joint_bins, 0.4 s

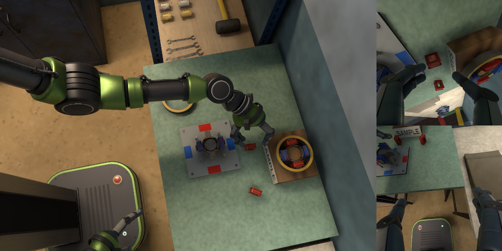R joints 2 -42 130 49 -61 59, 340 -154 129, 64 0 -77, 0 -100 0, 126, tips 0 -75 146, 12 74 147, -12 74 147. L joints -4 25 57 56 -37 137, 710 62 75, 18 -45 -87, 89 -31 35, 50, tips 0 34 145, 12 -34 147, -12 -33 146. Torso joints 772. Base. Camera 468 -118 982, 6 28 -96, 98 -20 0

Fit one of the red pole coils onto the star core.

128 128 128 128 128 128 255 128 128 128 128 128 128 128 128 128 128 134 103 151 138 99 82 128 124 128 128 132 128 128 131 128 128 128 128 128
